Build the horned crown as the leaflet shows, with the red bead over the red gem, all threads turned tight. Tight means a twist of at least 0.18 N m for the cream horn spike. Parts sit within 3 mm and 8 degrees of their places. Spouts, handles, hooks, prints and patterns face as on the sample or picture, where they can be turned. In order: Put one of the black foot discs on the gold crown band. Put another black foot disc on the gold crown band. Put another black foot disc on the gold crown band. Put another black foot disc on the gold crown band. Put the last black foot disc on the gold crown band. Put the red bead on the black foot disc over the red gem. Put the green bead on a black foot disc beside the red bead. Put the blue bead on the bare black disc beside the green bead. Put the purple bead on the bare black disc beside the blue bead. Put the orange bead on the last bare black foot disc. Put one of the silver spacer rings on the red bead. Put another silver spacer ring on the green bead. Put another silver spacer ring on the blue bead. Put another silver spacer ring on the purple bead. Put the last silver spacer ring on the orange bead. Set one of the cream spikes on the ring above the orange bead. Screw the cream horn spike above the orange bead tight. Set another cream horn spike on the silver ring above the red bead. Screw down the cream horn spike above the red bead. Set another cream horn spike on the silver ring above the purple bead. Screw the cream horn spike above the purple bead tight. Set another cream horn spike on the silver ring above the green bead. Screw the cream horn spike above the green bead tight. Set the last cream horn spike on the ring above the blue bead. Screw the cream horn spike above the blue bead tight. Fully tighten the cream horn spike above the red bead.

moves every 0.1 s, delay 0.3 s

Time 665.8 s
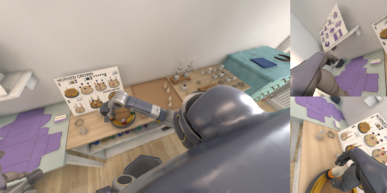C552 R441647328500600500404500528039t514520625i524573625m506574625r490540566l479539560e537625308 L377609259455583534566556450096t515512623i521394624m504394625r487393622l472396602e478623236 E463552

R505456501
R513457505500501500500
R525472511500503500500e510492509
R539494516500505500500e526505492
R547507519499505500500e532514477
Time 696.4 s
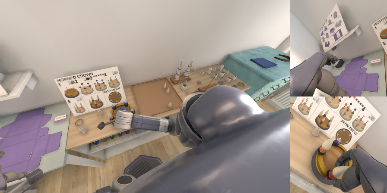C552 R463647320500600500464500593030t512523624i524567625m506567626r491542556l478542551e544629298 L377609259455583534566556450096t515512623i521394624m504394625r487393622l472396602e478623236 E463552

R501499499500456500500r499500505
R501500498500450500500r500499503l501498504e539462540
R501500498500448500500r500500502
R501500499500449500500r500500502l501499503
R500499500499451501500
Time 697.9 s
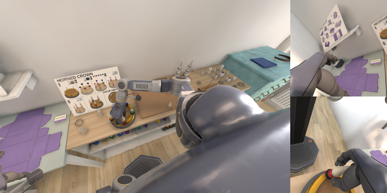C552 R463647320500600500468500405031t514524624i524569625m506570626r490540566l479539560e545592339 L377609259455583534566556450096t515512623i521394624m504394625r487393622l472396602e479623236 E463552

R500500499501478500500t500504500i500496500m500495500
R501500499t500504500i500496500m500496500
R501500499500498500500t500499500i500501500m500496500
Rm500495500
Rt500504500i500498500m500499500
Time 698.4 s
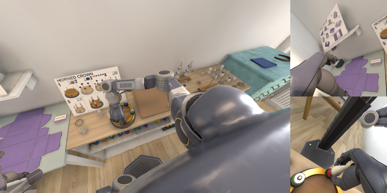C552 R463647320500600500532500405023t515527624i524566625m506564625r490540566l479539560e525585342 L377609259455583534566556450096t515512623i521394624m504394625r487393622l472396602e479623236 E463552

R500500500501506500500t501509498i499495499m500498498r500501498l500501498
R501500500501517500500t501508498m500498498r500500497l501500497
R501500499500529500500m500497498r500500497l501500497e528508499
R501500499500541500500t501508498i500496499m500496498r500500497l501501497
R501500499500549500500t502509498i500495499m500495498r500500497l501500497e548513493
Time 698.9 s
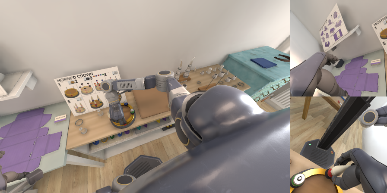C552 R463647320500600501526500404021t515528624i524565625m506562625r490540565l478539559e525585342 L377609259455583534566556450096t515512623i521394624m504394625r487393622l472396602e479623236 E463552

R501499499500551501500t502510498r500500497l500500498
R501499499500551501500t503512498i499495499r500500497l500500498e549512485
R501499498500551500500t504513497i499494498m499494498l500500498
R501500498500550500500t504514496r500501497l500501498
R501500498500547500500l500501498
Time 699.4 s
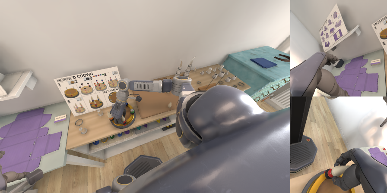C552 R463647320500600501446501416020t513528624i524564625m507562624r490540560l479539554e547591339 L377609259455583534566556450096t515512623i521394624m504394625r487393622l472396602e479623236 E463552

R501500497500545500500
R500500496500544500500r499501499l500501499
R500500496500544500500
R499500497501547500500
R499499497501550500500t506513497r500502499
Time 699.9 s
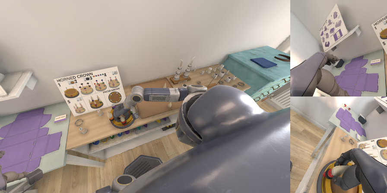C552 R463648321501600500400501490020t513529624i524564625m506562625r490541557l479541552e565597329 L377609259455583534566556450096t515512623i521394624m504394625r487393622l472396602e478623236 E463552

R499499497501551500500
R498499497501550500500
R498499497501542500500
R499499497500531500500t504512497i499496499m500496499
R499500497500517499500t502505499i500499500m500498500
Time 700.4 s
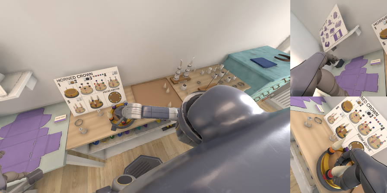C552 R463647321500600500431500573020t514528624i524564625m506562625r490543556l478541551e558619311 L377609259455583534565556450096t515512623i521394624m504394625r487393622l472396602e478623236 E463552

Rt500499500i500501500m500501500
Rt501498500i500502500m500502499
Rt501497500i500503500m500503499
Rt501497500i500504500m500503500
Ri500502500m500502500
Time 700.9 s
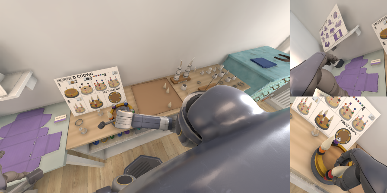C552 R463647321499600500464500593023t512526624i524565625m505563625r490543556l478541551e544628301 L377609259455583534566556450096t515512623i521394624m504394625r487393622l472396602e478623236 E463552

hold
R501499499500499500500
R501499499500491500500t501500500m500502500r500498504l500500502
R500500499501479500500i500501500m501503500l500499503e521490514
R500500500501465500500r500499503
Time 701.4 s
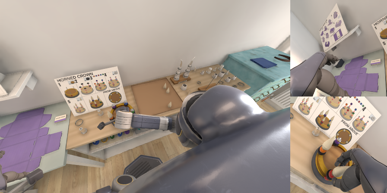C552 R463647320500600500464500593029t513523624i524568625m505567625r490543556l478541551e544628302 L377609259455583534566556450096t515512623i521394624m504394625r487393622l472396602e478623236 E463552

R501499500500455500500r500498503l501498503
R502499499499450500500i500501500r500498504l501498503
R501500498499449500500l501499503
R500500499499450500500r500500502
R500498500500452501500t501501500r500500502l500500502
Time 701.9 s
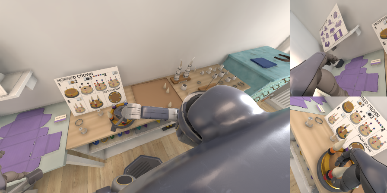C552 R463647320501600501418500558031t514523624i524569625m506569625r490540561l478539555e557620310 L377609259455583534566556450096t515512623i521394624m504394625r487393622l472396602e478624236 E463552

R499498500500454501500
R499498500499455501500r500500502l500500502
R499498500499454501500r500501501
R499498499500452501500r500501501
R499499498500450500500
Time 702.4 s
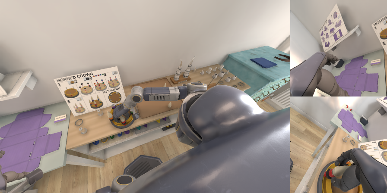C552 R463648320501600501404501471031t515524624i524570625m506569625r490539565l479539558e565595330 L377609259455583534566556450096t515512623i521394624m504394625r487393622l472396602e478624236 E463552

R499499497500448500500
R499499498500448500500e449488513
R500499499500449500500
R500499499500454500500t500504500i500496500m500496500e453486505
R500499498500464500500
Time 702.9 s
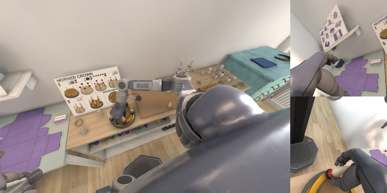C552 R463647320500600500467500406031t515524624i524570625m506569625r490540566l479539560e546590340 L377609259455583534566556450096t515512623i521394624m504394625r487393622l472396602e478623236 E463552

R501500499500476500500t500504500m500496500
R501500499500489500500t500499500i500496500m500496500
Rm500496500
Ri500501500m500496500
Ri499500500m500501500
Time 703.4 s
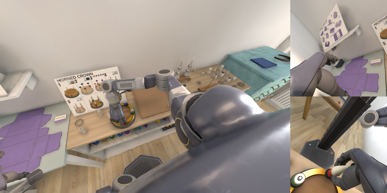C552 R463647320500600500532500405024t515527624i524566625m506565625r490540566l479539560e525584343 L377609259455583534566556450096t515512623i521394624m504394625r487393622l472396602e479623236 E463552

Rt500506499i499497499m500499499r500500499
Rt501511498i499494499m500496499r500500497l501500497
R501501500t500506499i500496499m500497499
Rt501506499i500496499r500500497
R501501500t501508499i499495499m499497499r500500497l501500497
Rt501509498m499496499r500500497
Rt501511497i499494498m500495498r500500497
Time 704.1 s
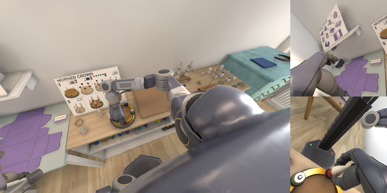C552 R463647320500600500533500405021t515528624i524565625m507563625r490540564l479539557e525584343 L377609259455583534566556450096t515512623i521394624m504394625r487393622l472396602e479623236 E463552

R501501500500501500500t502513496i499492498m500494498r500500497l500500498
R501501500500510500500t502517495i499490497m500492497
R501500500501521500500r499501498l500501498e519504501
R501501500501534500500t503518495i499489497m500490497
R501501500500545500500l500501499e545511496
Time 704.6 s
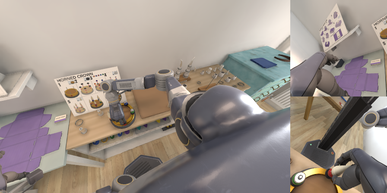C552 R463648320500600500532500405020t515529624i523564625m506563625r491540559l479539554e525584343 L377609259455583534566556450096t515512623i521394624m504394625r487393622l472396602e479623236 E463552

R502500500500551500500m499491496r500501499l500501499
R502501500500552500500e551511488
R501501499500552500500
R501501499500552500500t504519494r500501499l500501499e544507484
R501500499500549501500
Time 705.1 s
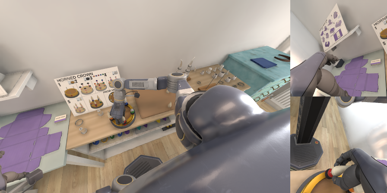C552 R463647321500600501466501406019t514529624i524563625m506562625r490541557l479540552e544589341 L377609259455583534566556450096t515512623i521394624m504394625r487393622l472396602e478623236 E463552

R502501498500545501500
R501501498500543500500
R501501497500543500500
R500501497500544500500
R500500497500547500500t506519495m500491497r500501500
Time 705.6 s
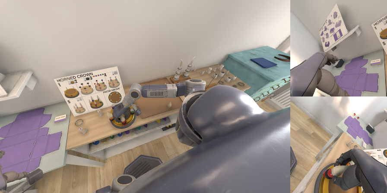C552 R463648321500600500404500470019t514529624i524564625m506562624r490542556l478542551e564592332 L377609259455583534566556450096t515512623i521394624m504394625r487393622l472396602e478623236 E463552

R500500498500550500500
R499500498500552500500
R499500498501550500500
R499500497501541500500
R499500497500529500500t503515496i498493498m500495498
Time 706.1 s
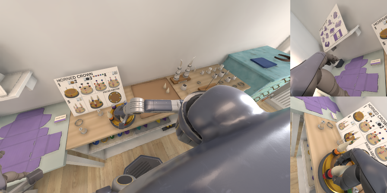C552 R463648321500600500415500553019t514529624i524563625m506562625r490543556l478542551e562612317 L377609259455583534566556450096t515512623i521394624m504394625r487393622l472396602e478623236 E463552

R499501498500515500500t501504499i500498499m500498499
Rt500499500i500501500m500501500
Rt501498500i501502500m500502500
Rt501497500i500504500m500503500
Rt501496500i500505500m500505500
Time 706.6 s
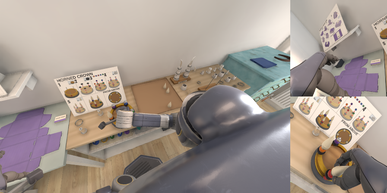C552 R463647321500600500463500593020t514527624i524563625m506562625r490543556l478542551e545626305 L377609259455583534566556450096t515512623i521394624m504394625r487393622l472396602e478623236 E463552

Rt501497500m500506500r500498504l500499501
Rt501500500r500499504l500498505
R500499499500498500500r500500505l500499504
R500499499500488500500r500499505l501499506
R501499499500476500500r500499505e525487515
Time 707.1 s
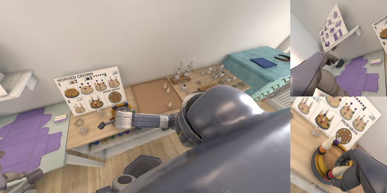C552 R463648321500600500464500593031t514523624i524569625m506568625r490542557l478541551e545626305 L377609259455583534566556450096t515512623i521394624m504394625r487393622l472396602e478623236 E463552

R501499500500464500500r500498503l501499504
R501500500500454500500r500500502
R501500499500449501500e538454537
R501499498499449501500
R501499499499453500500
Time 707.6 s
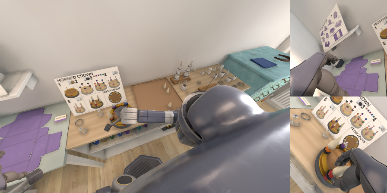C552 R463648321501600500435500576031t515524624i524569625m506570625r490540565l479539558e554621311 L377609259455583534566556450096t515512623i521394624m504394625r487393622l472396602e478624236 E463552

R500498500500456500500
R499498500500457501500e492461527
R498498500499458501500
R498499500499456501500
R499499499500452501500
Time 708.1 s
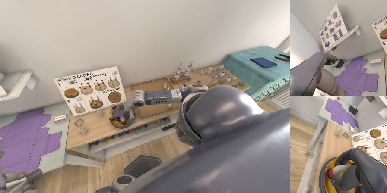C552 R463648320502600500400502495031t515524624i524569625m506570625r490540566l479539559e566594330 L377609259455583534566556450096t515512623i521394624m504394625r487393622l472396602e478624236 E463552

R499499498500450501500
R500499498500449500500
R500499498500448500500e449490512
R500499498500448500500
R500499498500453500500t500505500i500496500m500496500e451487505
